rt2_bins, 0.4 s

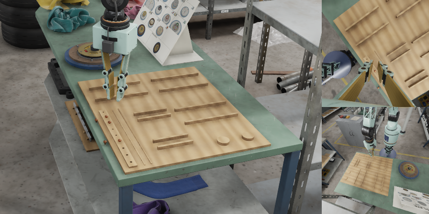R 644 275 104, -1 2 -100, 100 -5 -1, 20. Base. Camera 1235 -1117 919, -26 83 -50, 95 32 4

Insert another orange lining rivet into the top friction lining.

0 163 62 127 128 128 133 226 128 128 128
